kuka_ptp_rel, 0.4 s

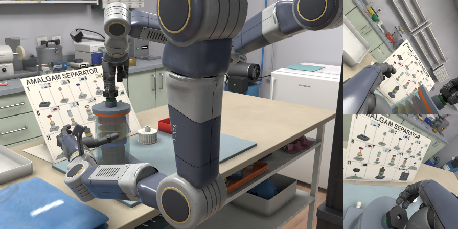R joints 2 70 -66 67 24 -101 85, 607 -33 261, 1 1 -100, 82 -57 0, 47, tips 15 16 124, 24 78 125, 7 78 125, -10 41 66, -22 40 59. L joints -5 7 8 67 118 -41 -29, 569 65 174, 34 -93 10, -94 -34 0, 96, tips 15 28 114, 21 -122 114, 4 -122 115, -13 -123 112, -28 -118 92. Torso joints 735. Base. Camera -280 663 515, 65 -70 -28, -73 -68 0

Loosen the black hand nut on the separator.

R: PTP_REL {A1 -10.09, A2 2.80, A3 5.64, A4 -16.54, A5 -2.42, A6 -8.81, A7 16.89}
R: GRIP(47.2)
L: PTP_REL {A1 -0.07, A2 -0.07, A3 -0.03, A4 0.08, A5 0.07, A6 0.09, A7 -0.08}
